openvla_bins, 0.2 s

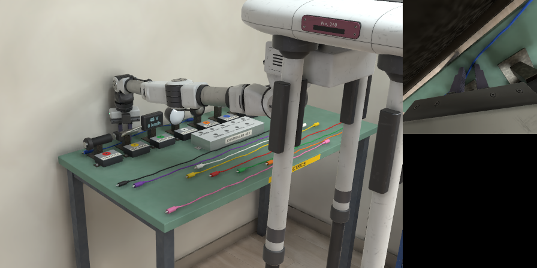R -298 14 1920, -3 91 41, 95 -10 29, 22. Base. Camera 732, 1 -93 -37

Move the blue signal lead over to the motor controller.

128 128 128 127 128 128 5 128 128 128
